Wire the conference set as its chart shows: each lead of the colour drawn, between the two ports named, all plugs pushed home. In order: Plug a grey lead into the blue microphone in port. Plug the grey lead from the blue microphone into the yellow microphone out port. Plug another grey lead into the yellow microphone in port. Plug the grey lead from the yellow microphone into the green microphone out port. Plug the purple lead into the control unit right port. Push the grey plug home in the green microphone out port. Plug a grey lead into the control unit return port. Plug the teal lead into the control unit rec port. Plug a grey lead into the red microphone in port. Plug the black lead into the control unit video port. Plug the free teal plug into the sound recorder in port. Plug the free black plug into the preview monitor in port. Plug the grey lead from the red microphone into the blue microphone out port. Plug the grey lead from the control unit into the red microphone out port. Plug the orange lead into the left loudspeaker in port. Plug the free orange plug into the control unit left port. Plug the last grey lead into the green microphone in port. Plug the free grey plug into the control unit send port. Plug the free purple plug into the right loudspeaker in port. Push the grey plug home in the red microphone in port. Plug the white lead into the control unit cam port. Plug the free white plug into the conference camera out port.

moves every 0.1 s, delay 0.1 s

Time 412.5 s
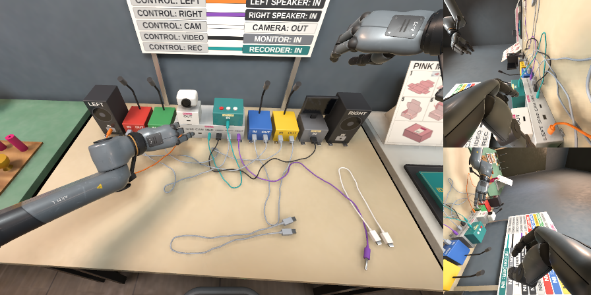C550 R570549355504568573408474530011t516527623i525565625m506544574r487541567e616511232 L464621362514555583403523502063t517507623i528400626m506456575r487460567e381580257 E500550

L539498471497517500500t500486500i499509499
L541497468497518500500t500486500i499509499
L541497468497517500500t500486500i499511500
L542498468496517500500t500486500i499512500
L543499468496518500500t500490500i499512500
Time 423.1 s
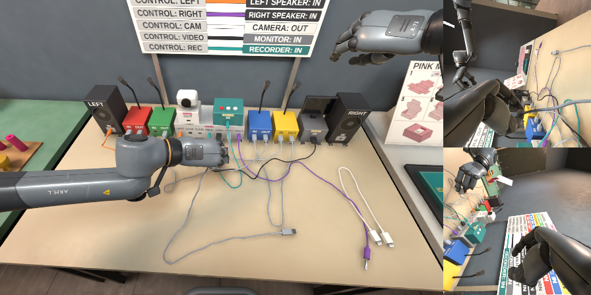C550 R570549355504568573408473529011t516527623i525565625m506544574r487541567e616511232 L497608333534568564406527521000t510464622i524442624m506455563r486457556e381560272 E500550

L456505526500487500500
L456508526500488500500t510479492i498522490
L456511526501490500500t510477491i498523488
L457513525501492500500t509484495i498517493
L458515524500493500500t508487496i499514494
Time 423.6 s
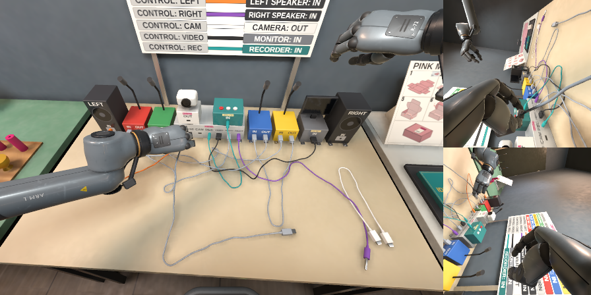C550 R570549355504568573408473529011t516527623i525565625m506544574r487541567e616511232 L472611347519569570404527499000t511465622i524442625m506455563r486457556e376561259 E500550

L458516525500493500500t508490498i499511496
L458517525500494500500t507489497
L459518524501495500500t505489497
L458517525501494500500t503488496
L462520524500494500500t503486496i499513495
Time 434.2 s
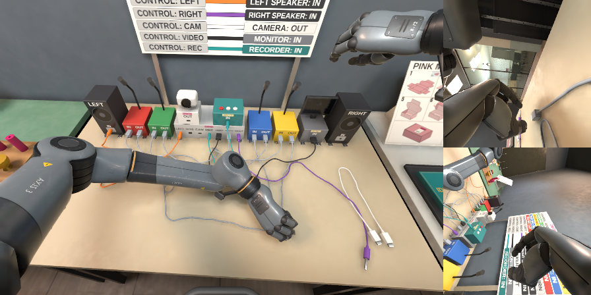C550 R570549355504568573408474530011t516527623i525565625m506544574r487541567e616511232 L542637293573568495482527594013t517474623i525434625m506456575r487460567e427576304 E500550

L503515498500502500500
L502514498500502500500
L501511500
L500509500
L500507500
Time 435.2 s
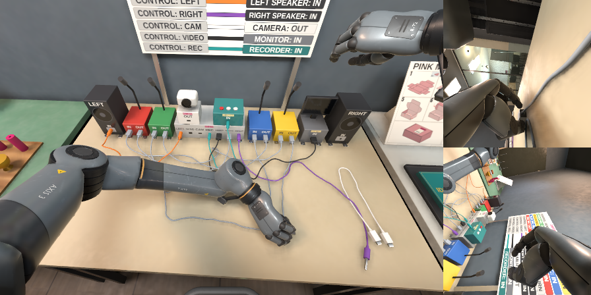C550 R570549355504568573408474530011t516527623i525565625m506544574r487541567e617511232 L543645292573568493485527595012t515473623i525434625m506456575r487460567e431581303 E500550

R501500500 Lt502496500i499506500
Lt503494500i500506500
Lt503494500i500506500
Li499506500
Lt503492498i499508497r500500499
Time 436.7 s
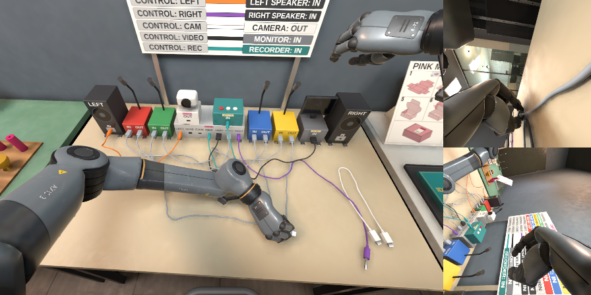C550 R570549355504568573408474530011t516527623i525565625m506544574r487541567e616511232 L543646292573568492485528595000t508464622i524444625m506456567r487460559e431582303 E500550

L500486500500499501500t512473490m500500497r500499498
L500472500
L499461500499498500500
L496455503499497500500m500499499r500498499
L491453508498495500500
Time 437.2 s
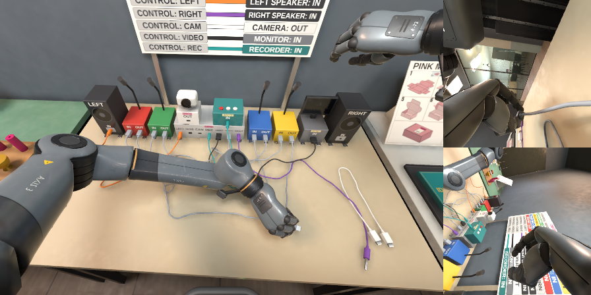C550 R570549355504568573408474530011t516527623i525565625m506544574r487541567e616511232 L543632292573568494482528594000t508464623i524444625m506456564r487459557e428575305 E500550

L483456516497493499500
L475463524496491499500
L469471530495490499500
L465478533495489499500e468484487
L464483535495488499500e468486484
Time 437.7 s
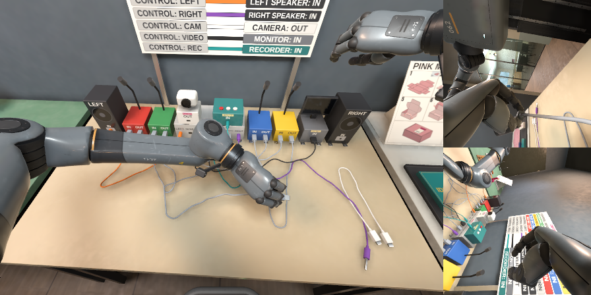C550 R570549355504568573408473529011t516527623i525565625m506544574r487541567e616511232 L531612304573568501467534588000t508464623i524444625m506455563r486457556e413564303 E500550

L464485536495487499500t514473489e471492482
L463488536495486499500
L463492535495484498500
L465497534496483498500
L467501532497482498500
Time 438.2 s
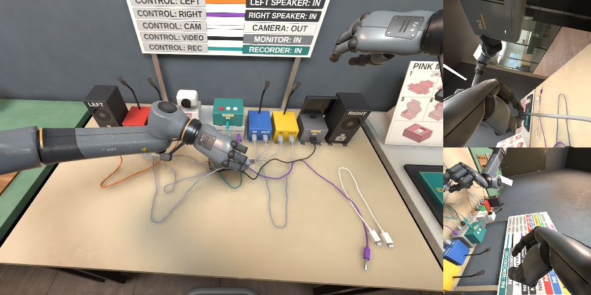C550 R570550355504568573408473529011t516527623i525565625m506544574r487541567e616511232 L511606325573567515446542573000t509465623i524444625m506455563r486457556e397559293 E500550

L469504529498481498500
L471507527498481499500
L473509525499482500500
L475511524500481500500
L477513522501481500500
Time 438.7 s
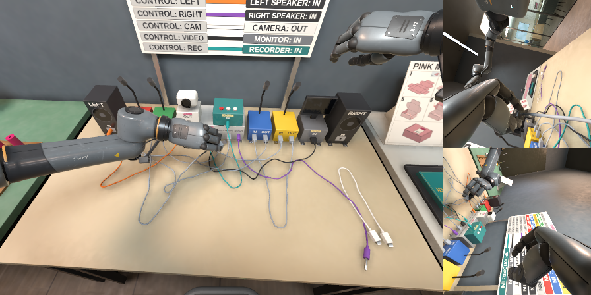C550 R570550355504568573408474529011t516527623i525565625m506544574r487541567e616511232 L495609341564567537425545548000t509465623i524444625m506455563r486457556e387560282 E500550

L477514521502481501500
L479514520502482502500
L480515519502482504500
L480515519502481505500
L481514519503482505500
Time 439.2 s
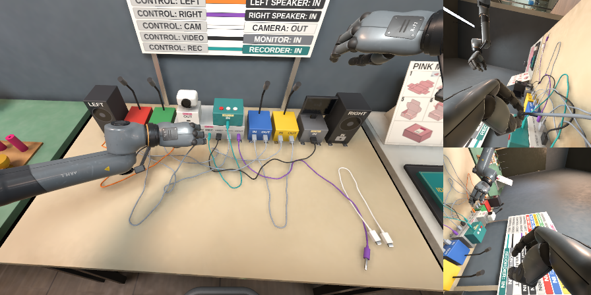C550 R570550355504568573408474530011t516527623i525565625m506544574r487541567e616511232 L483617353544568559411541520000t509465623i524444625m506455563r486457556e383566273 E500550

L482514519503482505500
L482514519502482506500
L483517520501482506500
L485521522501483506500
L489525522501487505500
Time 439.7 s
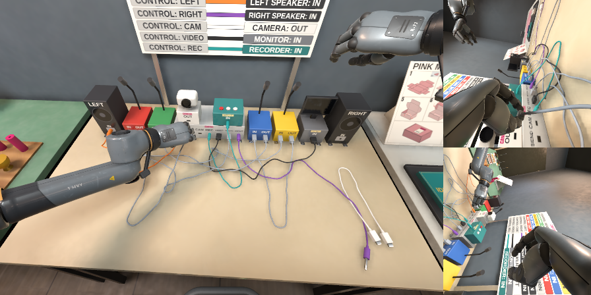C550 R570550355504568573408474530011t516527623i525565625m506544574r487541567e616511232 L472626365515569571405531491000t509465623i524444625m506455563r486457556e383576268 E500550

L494526520501493503500
L499524516501497502500
L501520512
L501514508
L501508505
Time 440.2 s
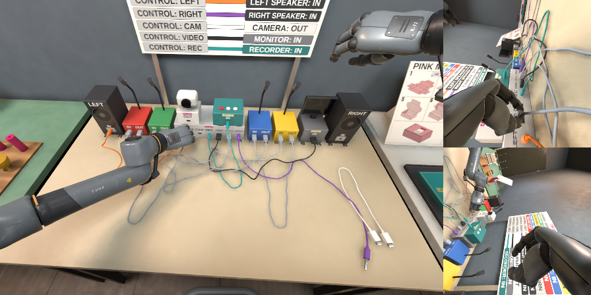C550 R570550355504568573408474530011t516527623i525565625m506544574r487541567e616511231 L469638374505568573405526482000t509465623i524444625m506455563r486457556e391587270 E500550

L500504502
hold
L500501500
hold
hold
hold
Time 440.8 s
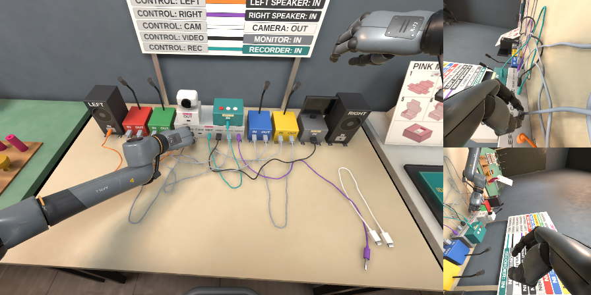C550 R570550355504568573408474530011t516527623i525565625m506544574r487541567e616511232 L469640375505568573405527482000t509465623i524444625m506455563r486457556e392589270 E500550

L501500500499496494500
L501501501498492488500
L500502501498491487500
L500502501499491487500
L500502500500491487500
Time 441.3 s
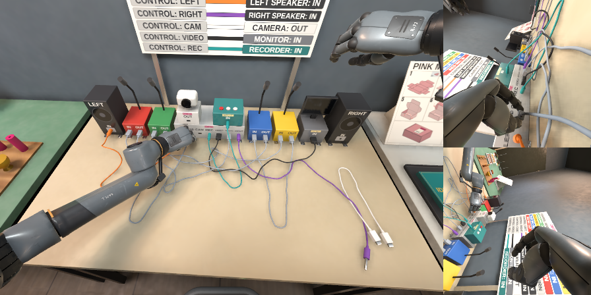C550 R570550355504568573408474530011t516527623i525565625m506544574r487541567e616511232 L470641375508569572413540471000t509465623i524444625m506455563r486457556e396597265 E500550

L500502500500492488500
L500502500500494493500t514472489i498529485
L500501500
L500500500500499499500
hold
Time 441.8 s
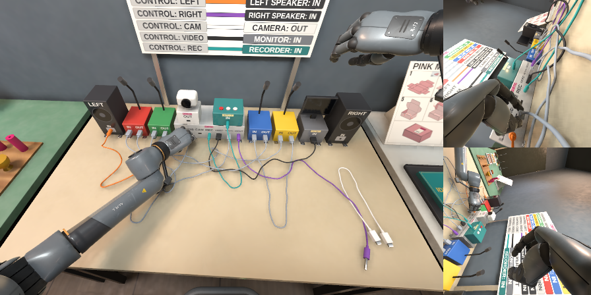C550 R570550355504568573408474530011t516527623i525565625m506544574r487541567e616511232 L470641375510568572423552462000t510465623i524444625m506455563r486457556e404608257 E500550

hold
L500498501501502502500
L500497503501504503500
L500498504500503502500
L500499504
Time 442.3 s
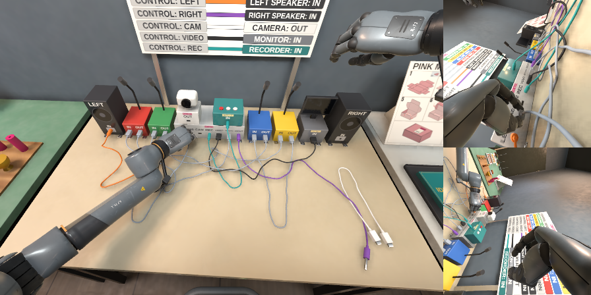C550 R570550355504568573408474530011t516527623i525565625m506544574r487541567e616511232 L470641376511568573421550465000t511465623i524443626m506455563r486457556e403606259 E500550

L500500505
L500500506
L500500505
hold
hold
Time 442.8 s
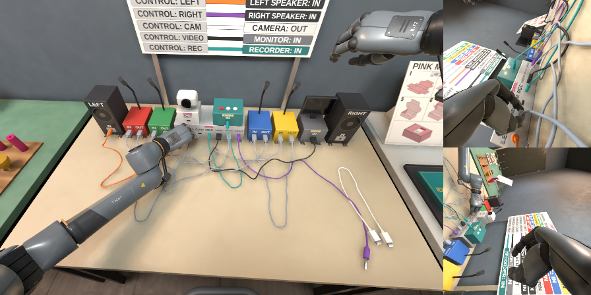C550 R570549355504568573408474530011t516527623i525565625m506544574r487541567e616511232 L470640378512568572421550465000t511465623i524444626m506455563r486457556e403605262 E500550

L500501504
hold
hold
L499500503t512469487i498531483
Lt512468486i498533481
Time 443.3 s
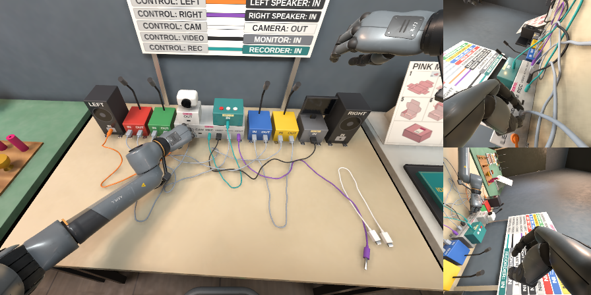C550 R570549355504568573408474530011t516527623i525565625m506544574r487541567e616511232 L471641379511568572421550465000t511465623i524444625m506455563r486457556e403605262 E500550

L499501505
L499501507t512467485
L499502508
L499502508
L499502510
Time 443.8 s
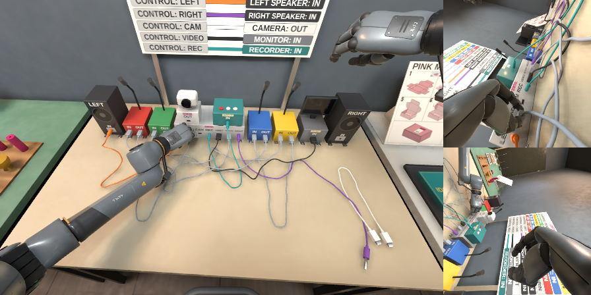C550 R570549355504568573408474529011t516527623i525565625m506544574r487541567e616511232 L470641380512568572421550465000t510465623i524444625m506455563r486457556e403605263 E500550

L500502511
L499503512t510468486
L499504511
L499503510
L499503511
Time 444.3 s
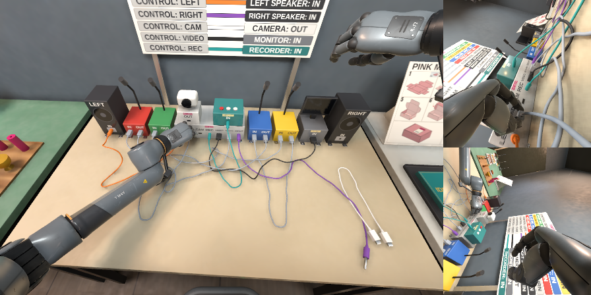C550 R570549356504568573408473529011t516527623i525565625m506544574r487541567e616511233 L471641382512568572421550466000t509466623i524445625m506455563r486457556e404605266 E500550

hold
hold
L497501505
L497499501
L498499499
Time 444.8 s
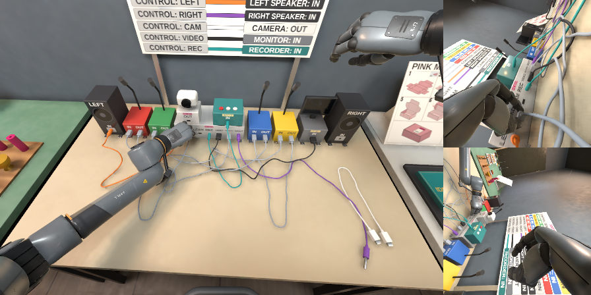C550 R570549355504568573408473529011t516527623i525565625m506544574r487541567e616511232 L471641381512568572421550465000t508466623i524446624m506455563r486457556e404605265 E500550

L498499498
L498499498
R499500500 L498499498
hold
R499499499
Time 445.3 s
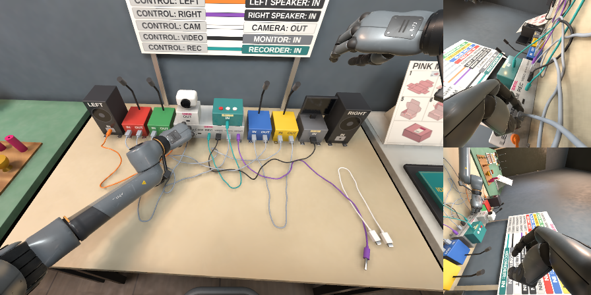C550 R570550356504568573408474530011t516527623i525565625m506544574r487541567e616511232 L470641380512568572421550465000t507465623i524446625m506455563r486457556e403605263 E500550

R499500498500499500500t500501500 Lt510475491i498523488
R502506495498493499500 Lt504491498i500508497
R506511492496486497500 L498497498t500501500i500499500
R508514490495483495500 L498491493t500502500
R508514490496483495500 L498483488t500502500i500500499
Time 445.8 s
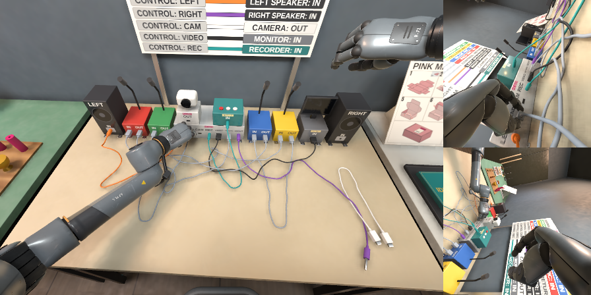C550 R571553353496571571404477517010t517528623i525565625m506544574r487541567e617512233 L470640380512568572421550465001t507466623i524443626m506455563r486457556e403604263 E500550

R508514489496483495500 L499475482t500503500i500500499
R508514489496483495500 L500473477t503505500i500494500m500501503r500501503
R509515490496483495500 L499475477t507506501i501491501m500502507r500502506
R509514491497483495500 L498479482t508504501i501493500m500501508r500503507
R509514491497483495500e517548515 L495476494503500499500t506502501m500501507r500502506
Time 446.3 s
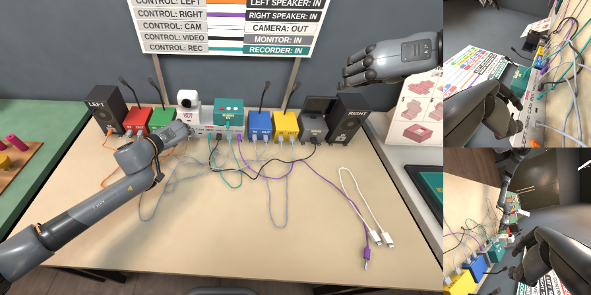C550 R574561348481576562402487486010t517528623i525565625m506544574r487541567e621519239 L469627369511568572421550465009t511472623i525437625m506457568r487459560e395599257 E500550

R510515491497484495500e512544516 L490472506505500498500m500500505r500501504
R508515491498483494500 L487465511507502497500t502500500i500499500r500500503
R506515490498483494500 L485459512509503496500m500499502
R505515490499482494500 L484455510509503496500
R506514490499482495500 L484454507508504498500
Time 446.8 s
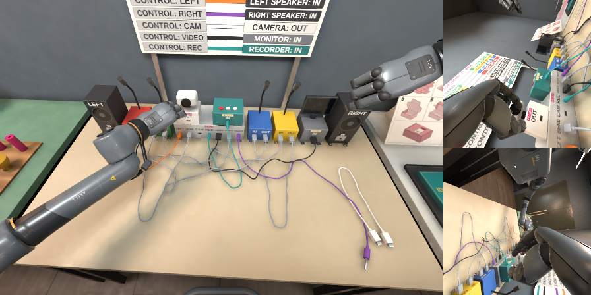C550 R578570342470581551411495455010t517528623i525565625m506544574r487541567e626538246 L463608373517559579423558474011t516473624i525435625m506456574r487460566e389594256 E500550

R507514490499482495500 L486453504507506499500
R507515491499482495500 L487452502507507500500
R506515491500483496500 L487453499506507501500
R506514490500483496500 L487452496504507503500
R507514489500482496500 L486453492502508506500
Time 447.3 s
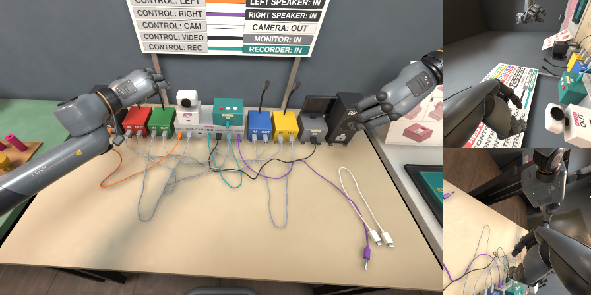C550 R581578336462584539431502428010t517528623i525565625m506544574r487541567e626546253 L456582374526549583421560490011t516473624i525435625m506456575r487460566e380578258 E500550

R507514490500482496500 L484454489500507509500
R507515490500482497500 L482457487497505511500
R507514490500482497500 L479460486494503513500
R507514489500482497500 L475464487492499514500
R507514490500482498500 L473469488492495513500
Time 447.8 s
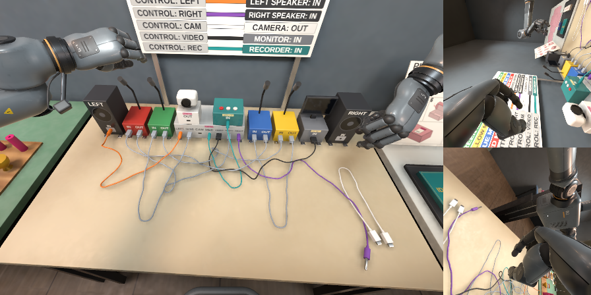C550 R585586330456586525460506409010t517528623i525565625m506544574r487541567e625550258 L446559368523558578410542495011t516473624i525435625m506456575r487460566e374542254 E500550

R507514490500482498500 L475475490493493510500
R507513490500482498500e499495504 L479482492494493508500e503489493
R506513490500482498500e499489504 L487490496496495504500e502493495
R506513490500482498500e499492503
R507514490499482499500e499492503 L501498500500500500500
